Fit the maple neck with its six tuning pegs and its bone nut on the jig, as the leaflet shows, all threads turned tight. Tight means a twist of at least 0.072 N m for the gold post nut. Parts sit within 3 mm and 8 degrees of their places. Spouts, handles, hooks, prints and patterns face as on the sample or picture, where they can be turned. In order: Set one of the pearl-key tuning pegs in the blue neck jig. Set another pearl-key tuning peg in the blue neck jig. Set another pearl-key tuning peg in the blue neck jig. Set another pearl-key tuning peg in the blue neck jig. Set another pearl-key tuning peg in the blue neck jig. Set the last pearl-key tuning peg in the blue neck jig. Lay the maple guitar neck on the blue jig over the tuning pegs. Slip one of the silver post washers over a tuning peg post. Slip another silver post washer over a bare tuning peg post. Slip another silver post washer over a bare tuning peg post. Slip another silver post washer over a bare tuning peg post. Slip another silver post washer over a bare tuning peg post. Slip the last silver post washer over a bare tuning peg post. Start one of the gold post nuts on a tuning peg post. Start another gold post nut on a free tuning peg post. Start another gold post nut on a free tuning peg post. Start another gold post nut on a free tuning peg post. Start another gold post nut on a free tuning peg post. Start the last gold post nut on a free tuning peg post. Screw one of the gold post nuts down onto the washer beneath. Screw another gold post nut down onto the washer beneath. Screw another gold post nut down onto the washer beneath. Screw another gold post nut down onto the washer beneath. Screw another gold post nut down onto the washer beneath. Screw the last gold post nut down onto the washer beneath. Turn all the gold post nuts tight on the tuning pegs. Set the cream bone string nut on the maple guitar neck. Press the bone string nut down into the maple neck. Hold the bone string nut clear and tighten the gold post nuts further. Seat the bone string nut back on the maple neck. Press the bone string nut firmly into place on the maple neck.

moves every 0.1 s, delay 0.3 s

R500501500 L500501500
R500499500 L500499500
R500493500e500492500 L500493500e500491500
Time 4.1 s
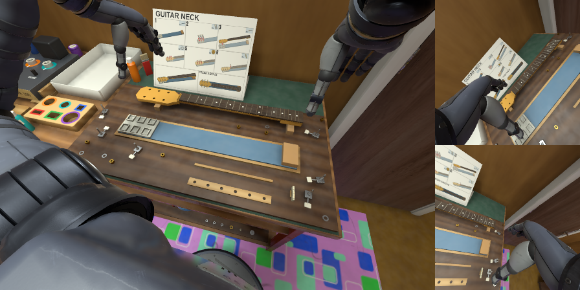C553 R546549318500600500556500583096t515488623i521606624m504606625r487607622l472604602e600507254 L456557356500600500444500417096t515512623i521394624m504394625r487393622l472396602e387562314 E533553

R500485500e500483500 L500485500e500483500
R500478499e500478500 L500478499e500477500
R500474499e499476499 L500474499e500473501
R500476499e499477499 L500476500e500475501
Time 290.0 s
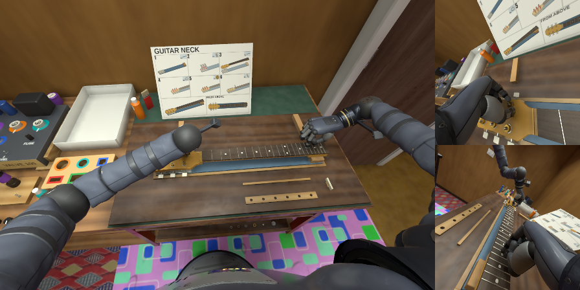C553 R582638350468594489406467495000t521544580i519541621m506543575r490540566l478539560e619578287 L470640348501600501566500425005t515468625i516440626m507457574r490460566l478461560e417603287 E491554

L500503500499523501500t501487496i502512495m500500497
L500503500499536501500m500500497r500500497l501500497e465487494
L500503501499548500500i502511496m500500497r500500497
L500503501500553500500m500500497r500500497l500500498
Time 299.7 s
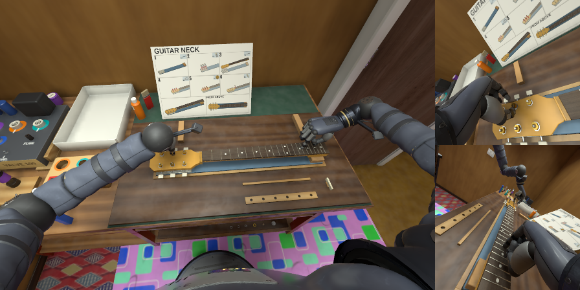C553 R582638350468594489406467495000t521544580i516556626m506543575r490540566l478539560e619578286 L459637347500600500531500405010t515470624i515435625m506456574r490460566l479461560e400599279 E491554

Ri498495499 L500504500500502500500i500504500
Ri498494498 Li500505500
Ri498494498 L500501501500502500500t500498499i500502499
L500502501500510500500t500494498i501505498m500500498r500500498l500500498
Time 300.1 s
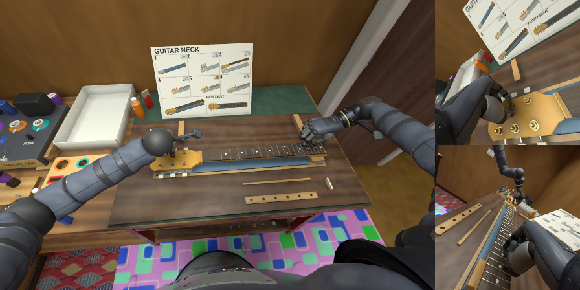C553 R582638350467594489406467495000t521544580i516555626m506543575r490540566l478539560e619578286 L459640347500600500529500404005t515467624i515438625m506456574r490460566l479461560e399600278 E491554

Ri499493497 L500502501500521500500t501489496i502509496m500500497r500500497e482488496
Ri499492497 L500501501500534500500m500500497l501500497
Ri500491497 L500501501499544500500t500489496i501509497m500500497r500500497
Ri501489496 L500501501500548500500t501489497m500500497r500500497l501499497
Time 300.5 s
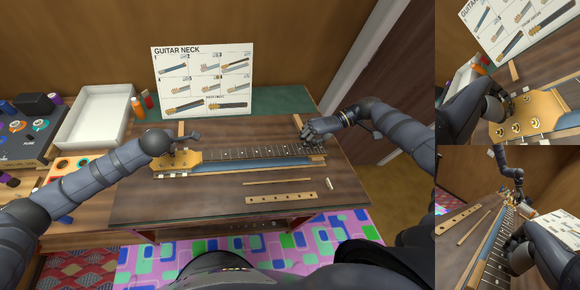C553 R582638350467594489406467495000t521544580i516553626m506543575r490540566l478539560e619578287 L459640347500600500514500401002t516465624i516442624m506456573r490460564l479461558e396598277 E491554

Ri501489496 L501501501500547499500t500490497m500500497
Ri502488495 L501501501500545499500m500500497r500500497l500500498
Ri502489495 L500501501500542499500m500500497l500500498
Ri502489495 L500501501500540499500m500500497r500499497l500500498
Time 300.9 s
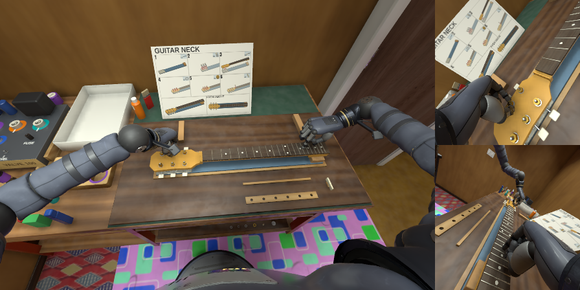C553 R582638350467594489406467495000t521544580i517547624m506543575r490540566l478539560e619578287 L460640347499600500443499418001t516465624i516442624m506456568r491460561l479460555e386588275 E491554

Ri502490496 L501501501500540499500
L501501501500540500500m500500497r499499498l500499498
L501501500499540500500
Ri500497498 L501501500499541500500
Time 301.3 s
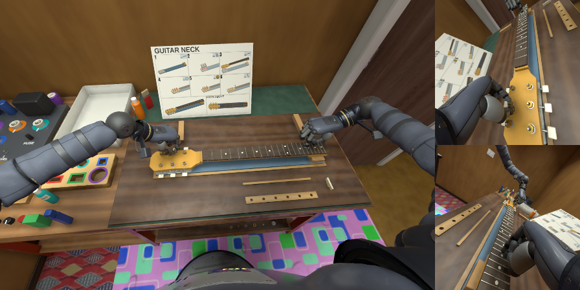C553 R582638350467594489406467495000t521544580i519540622m506543575r490540566l478539560e619578287 L459640348500600501407500464001t515464623i516442624m506456565r491459558l479460553e386582280 E491554

Ri500498498 L501501500500542500500m500499499r500498499l500499499
Ri500499499 L501501500500544500500
Ri499499499 L501501500500547500500e537490531
L501501500500549500500
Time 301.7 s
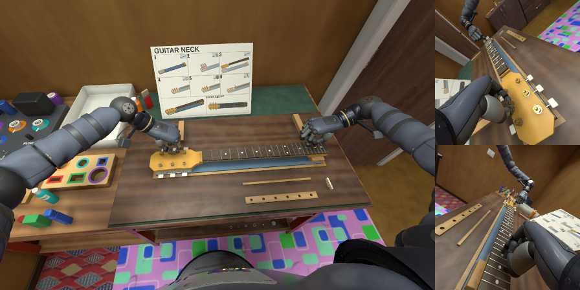C553 R582638350468594489406467495000t521544580i519541621m506543575r490540566l478539560e619578286 L460640347500600500401500516001t515464623i516442624m506456563r490458556l478459551e396582289 E491554

L500501500500551501500
Ri500498499 L500501500500552501500
L500501500500553501500
Ri500497499 L500501500500554501500e537487516
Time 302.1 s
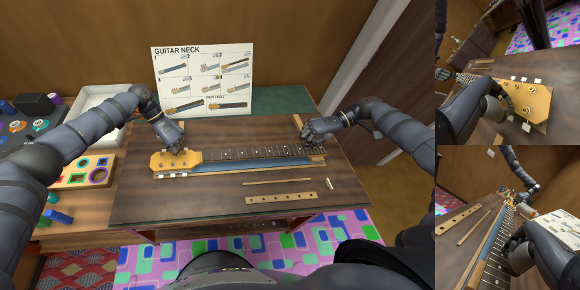C553 R582638350468594489406467495000t521544580i518541621m506543575r490540566l478539560e619578286 L460640347501600501436500577001t515464623i516442624m506455563r490457556l478458551e413579301 E491554

L500501500499554501500
L500501500499547500500e518487508
L500501500500536500500t502491497e507485506
L499501500500521500500t501496499i501504499
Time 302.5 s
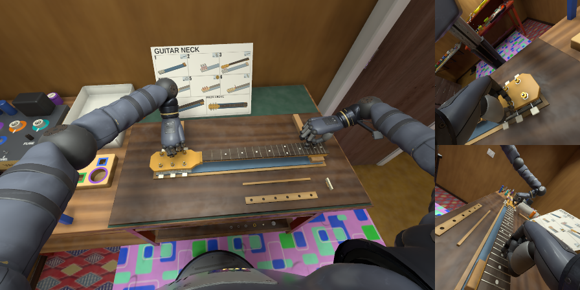C553 R582638350468594489406467495000t521544580i518541622m506543575r490540566l478539560e619578286 L460640347500600500510500599001t515465624i516442624m506455563r490457556l478458551e428574307 E491554

L500501500500508500500t499500500i500499500
Ri500498499 L500500501t500501500i500498500
Lt500502500i500497500
hold
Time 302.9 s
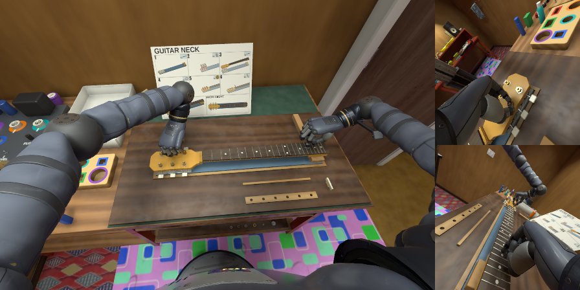C553 R582638350468594489406467495000t521544580i518541622m506543575r490540566l478539560e619578286 L460640347500600500544500590003t515466624i516442624m506455563r490457556l478458551e430570309 E491554

Ri499499499 Li500499500
Lt500502500m500501503r500501502l500501502
Ri499500499 L501502500500493500500i499498500m500502504r500501504l500501503
L501502500500482500500i499498501m500501508r500503505l501502506
Ri499499499 L500501500500468500500t500501501i499498501m500499505r500501506l500500504
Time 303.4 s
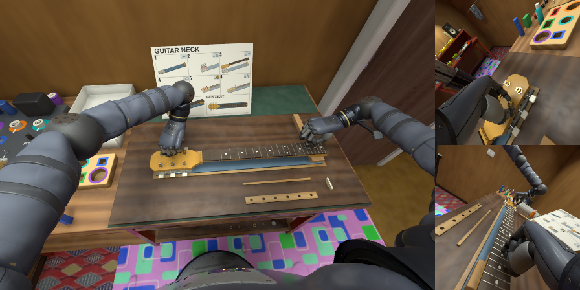C553 R582638350468594489406467495000t521544580i518541621m506543575r490540566l478539560e619578287 L460640347500600500544500590006t515468624i516439624m506455563r490457556l478459551e430570309 E491554

Ri499499500 L500501500500455500500m500500503l500500502
L500502500500448500500t501501500m500500502r500499503l500500502e474507493
Ri500498499 L500502501500447500500m500500502r500500502
Ri500496498 L500501501500447499500m500500502
